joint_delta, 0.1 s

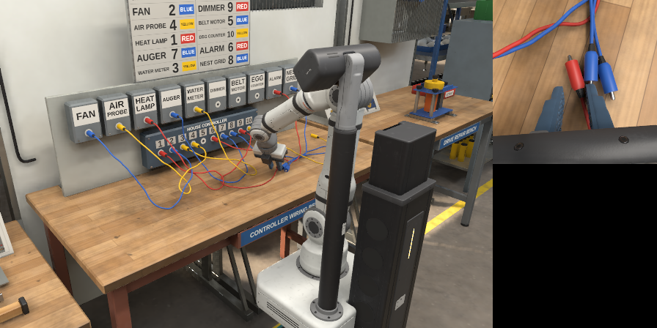R joints 0 -10 135 -43 50 95, 395 -118 17, 20 -52 -83, -93 -36 0, 25. Torso joints 213. Base. Camera -616 932 661, 68 -61 -40, -67 -75 1

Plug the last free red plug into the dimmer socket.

R512504497498493491500 B500500500
